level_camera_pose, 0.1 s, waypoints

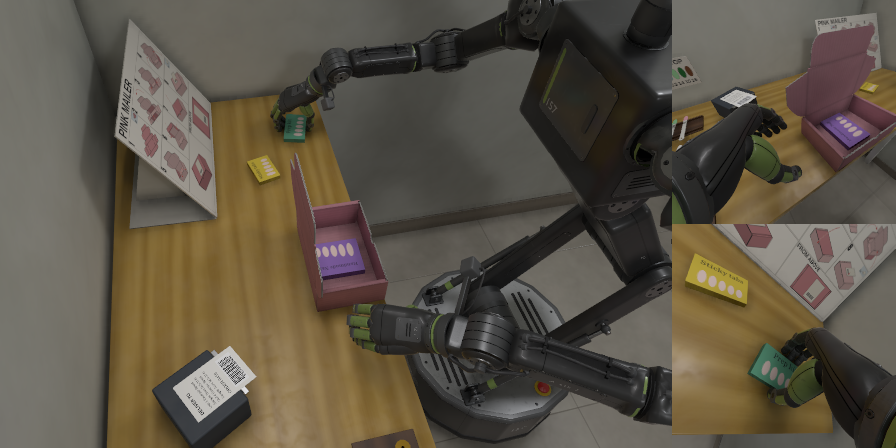R -77 905 1084, -1 99 12, -100 -1 0, 57, tips 15 10 125, 20 86 125, 4 78 125, -13 78 122, -27 78 109. L 107 793 459, -14 82 55, 99 14 3, 64, tips 15 -7 125, 21 -86 125, 4 -87 125, -12 -87 122, -27 -89 109. Base. Camera 1680, 3 77 64, 100 -4 0
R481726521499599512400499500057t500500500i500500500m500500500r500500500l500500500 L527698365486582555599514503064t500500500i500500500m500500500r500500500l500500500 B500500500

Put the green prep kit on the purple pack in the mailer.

R481727521501599512400501499041t500501500i500496500m500499500r500495500l500495500 L527698365487582555599515502064t500501500
